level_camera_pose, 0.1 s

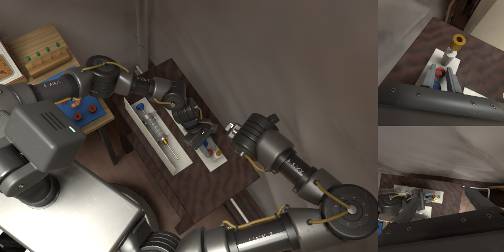R 275 967 328, 24 91 34, 82 0 -58, 110. L 204 1221 365, 52 73 -44, -65 0 -76, 25. Base. Camera 1248, 10 93 35, 99 -10 0
R569742332524591534582500442110 L551805341552573456435500424025 B500500500

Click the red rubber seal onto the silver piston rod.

L551805341552573456436500424000
